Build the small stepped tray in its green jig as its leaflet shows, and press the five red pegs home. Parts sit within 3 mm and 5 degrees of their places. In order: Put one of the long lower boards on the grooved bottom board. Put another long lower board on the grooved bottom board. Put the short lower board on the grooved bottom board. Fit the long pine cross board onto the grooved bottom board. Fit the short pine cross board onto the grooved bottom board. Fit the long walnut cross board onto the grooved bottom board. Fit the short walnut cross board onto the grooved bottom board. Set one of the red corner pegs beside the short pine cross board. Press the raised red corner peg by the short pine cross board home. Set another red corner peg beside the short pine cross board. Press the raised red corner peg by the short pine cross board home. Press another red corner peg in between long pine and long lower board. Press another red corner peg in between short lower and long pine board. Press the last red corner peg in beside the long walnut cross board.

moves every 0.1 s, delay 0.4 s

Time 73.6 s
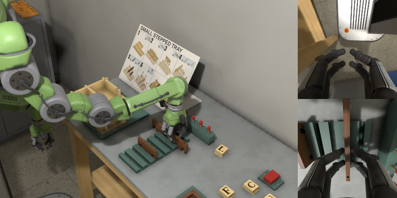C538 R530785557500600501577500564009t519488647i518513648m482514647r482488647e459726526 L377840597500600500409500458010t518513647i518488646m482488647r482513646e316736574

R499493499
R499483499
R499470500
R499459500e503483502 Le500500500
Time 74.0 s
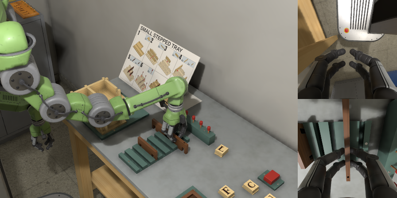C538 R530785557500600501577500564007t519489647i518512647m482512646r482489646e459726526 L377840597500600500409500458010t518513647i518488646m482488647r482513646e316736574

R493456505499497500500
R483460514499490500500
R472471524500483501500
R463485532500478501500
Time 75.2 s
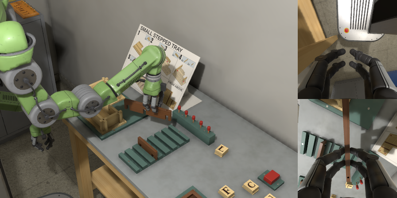C538 R504762579500600501534499594006t519489646i518511647m482512646r482490646e444721534 L377840598500600500409500458010t518513647i518488646m482488647r482513646e316736574

R457499536501475500500
R457499537501475501500e484493515 Le500500499
R457499536500475501500
R457499536500475501500
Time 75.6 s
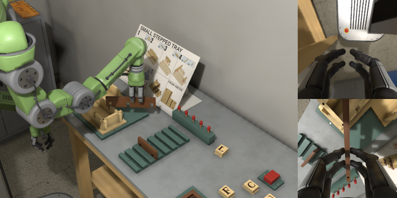C538 R487762594499600500498500600006t519489646i518511647m482512646r482490646e437721540 L377840598500600500409500458010t518513647i518488646m482488647r482513646e316736574

R460500534501476501500
R464501531501478501500
R471506523500483500500
R481511515501489500500
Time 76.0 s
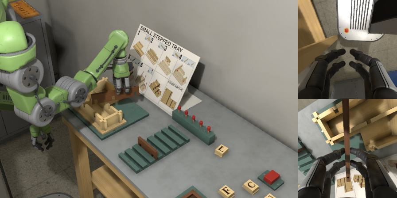C538 R469762610499600499462501593006t519489646i518511647m482512646r482490646e430718547 L377840598500600500409500458010t518513647i518488646m482488647r482513646e316736574

R490512507501494501500i500476487r500521490
hold
R500501499
hold
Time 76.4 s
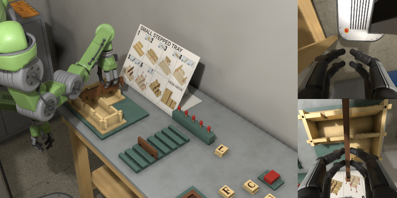C538 R455764622499600498438501578006t519489646i518511647m482512646r482490646e426717553 L377840598500600500409500458010t518513647i518488646m482488647r482513646e316736574

hold
hold
hold
R500499498
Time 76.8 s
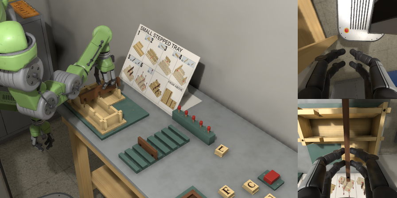C538 R454767623498600499435500576006t519489646i518511647m482512646r482489646e426718553 L377840598500600500409500458010t518513647i518488646m482488647r482513646e316736574

hold
R500499498
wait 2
R501501499500501500500
R502504499501502500500
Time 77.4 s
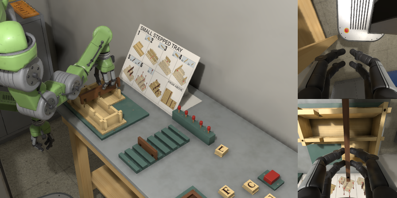C538 R454767623498600499435499576006t519489646i518511647m482512646r482489646e426718553 L377840598500600500409500458010t518513647i518488646m482488647r482513646e316736574

R501509499
R500513498
R500513498
R500511499
R500506499
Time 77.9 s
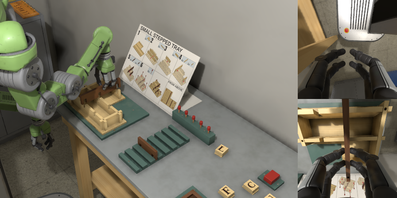C538 R454768623498600500437499577006t519489646i518511647m482512646r482489646e426720553 L377840598500600500409500458010t518513647i518488646m482488647r482513646e316736574

hold
hold
hold
R499500499
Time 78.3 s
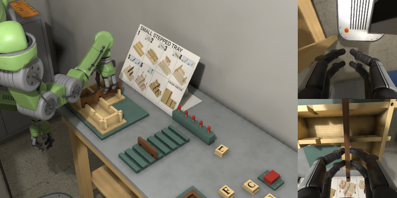C538 R454773623498600500437499577006t519489646i518511647m482512646r482489646e426722552 L377840598500600500409500458010t518513647i518488646m482488647r482513646e316736574

R499501499
R499503499
R500504499
R500505499
R500505499
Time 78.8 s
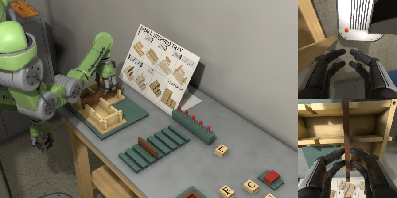C538 R454774623498600500437499577006t519489646i518511647m482512646r482489646e426722552 L377840598500600500409500458010t518513647i518488646m482488647r482513646e316736574

R500505499
R499505499
R500505498
R500505498
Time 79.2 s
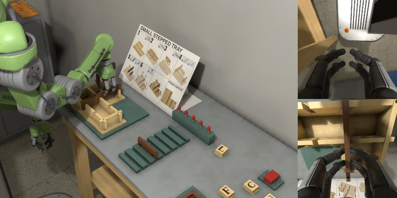C538 R454776623498600500437499577006t519489646i518511647m482512646r482489646e426723552 L377840598500600500409500458010t518513647i518488646m482488647r482513646e316736574

R500505499
R499505499
R499505499
R500505499
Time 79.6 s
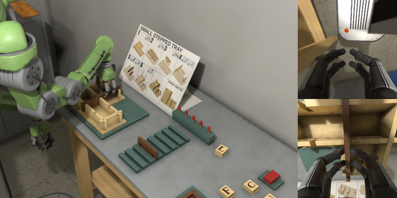C538 R454779623498600500437499577006t519489646i518511647m482512646r482489646e426724552 L377840598500600500409500458010t518513647i518488646m482488647r482513646e316736574

hold
hold
R500499499
hold
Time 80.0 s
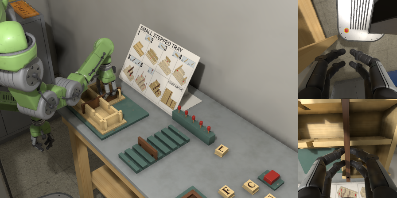C538 R454781623498600500437499577006t519489646i518511647m482512646r482489646e426725552 L377840598500600500409500458010t518513647i518488646m482488647r482513646e316736574

hold
hold
Rt500514493i500480490m500481491r500517492
Rt500506498i500491497m500492497r500507498
Rt500499500i500501500m500501500r500499500
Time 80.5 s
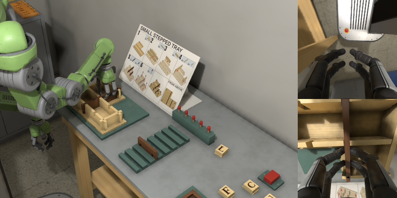C538 R454781623498600500437499577006t519489646i518511647m482512646r482489646e426725552 L377840598500600500409500458010t518513647i518488646m482488647r482513646e316736574

Rt500499500
Rt500498500i500501500m500501500r500499500
Rt500498500i500502500m500502500r500498500
R500500499t500496500i500504500m500504500r500496500
Rt500495500i500505500m500505500r500494500
Rm500503500r500496500
Ri500502499
hold
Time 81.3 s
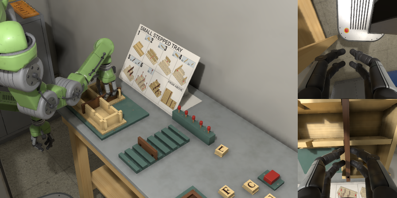C538 R454781623498600500437499577013t519486647i518514647m482515646r482486647e426725552 L377840598500600500409500458010t518513647i518488646m482488647r482513646e316736574

R499491499
R500481498
R504474491500495499500
R511473480499489499500
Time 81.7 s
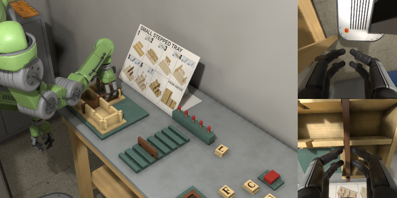C538 R454781623498600500437499577021t519481647i518518647m482518646r482482647e426725552 L377840598500600500409500458010t518513647i518488646m482488647r482513646e316736574

R519479467499482500500
R525490457499477500500
R528498451499474500500
R529500450499473500500
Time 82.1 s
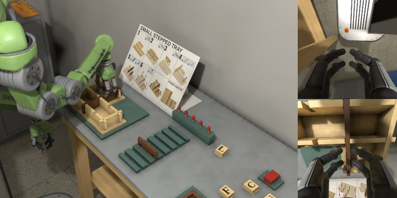C538 R455774621499600500433499574021t519481647i518519646m482518646r482482647e426722550 L377840598500600500409500458010t518513647i518488646m482488647r482513646e316736574

R529500450499472500500
R528500451499472500500
R529500451499473500500
R529500451499473500500
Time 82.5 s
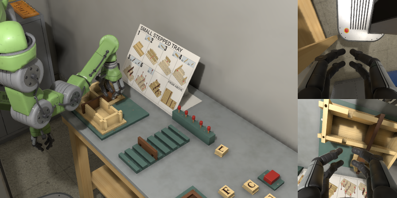C538 R466769604500600500413500549021t519481647i518519646m482518646r482482647e427723538 L377840597500600500409500458010t518513647i518488646m482488647r482513646e316736574

R529500451499472499500
R528500451500472499500e500492479 Le500500500
R528501450500473500500
R528500450499473500500
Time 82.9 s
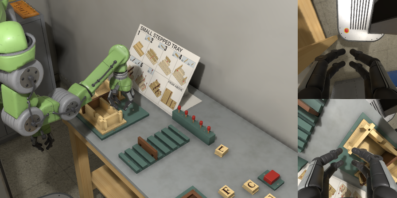C538 R478769584499600500401499512021t519481647i518519646m482518646r482482647e428722527 L377840597500600500409500458010t518513647i518488646m482488647r482513646e316736574

R529500451499473499500
R528501453499473499500
R524508459499477499500e507503490 Le500500500
R519517468499482500500
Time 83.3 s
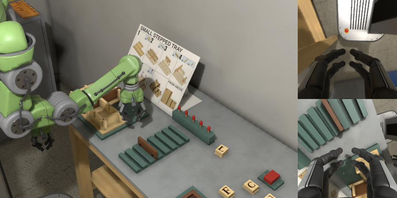C538 R489769564499600501404500473021t519481647i518519646m482518646r482482647e428719518 L377840597500600500409500458010t518513647i518488646m482488647r482513646e316736574

R511523481500489500500
R504523492
R500515499
R499506500
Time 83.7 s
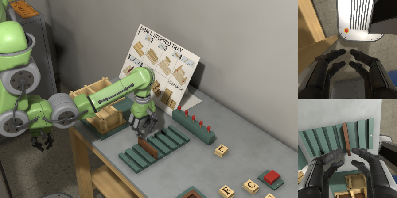C538 R499770548500600500417500444021t519481647i518519646m482518646r482482647e430719515 L377840597500600500409500458010t518513647i518488646m482488647r482513646e316736574

hold
hold
hold
hold
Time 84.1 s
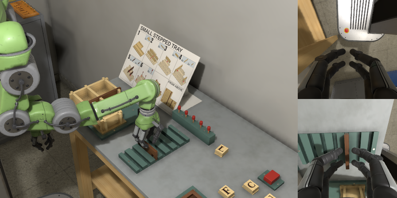C538 R502779542499600500423500436021t519481647i518519646m482518646r482482647e432722513 L377840597500600500409500458010t518513647i518488646m482488647r482513646e316736574

hold
R500500501
hold
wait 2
R499505500
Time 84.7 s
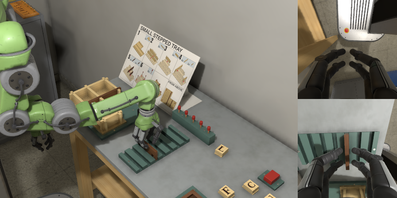C538 R502779543500600500423500436021t519481647i518519646m482518646r482482647e431722513 L377840597500600500409500458010t518513647i518488646m482488647r482513646e316736574

R499510500
R499512500
R500510500500499499500
hold
hold
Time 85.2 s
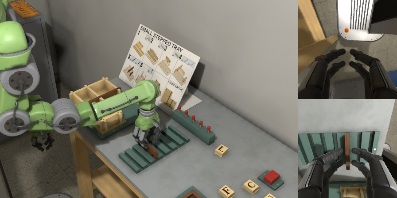C538 R502780543500600500423500436021t519481647i518519646m482518646r482482647e431723513 L377840597500600500409500458010t518513647i518488646m482488647r482513646e316736574

hold
hold
Rt500506500i500496500m500495500r500505500
hold
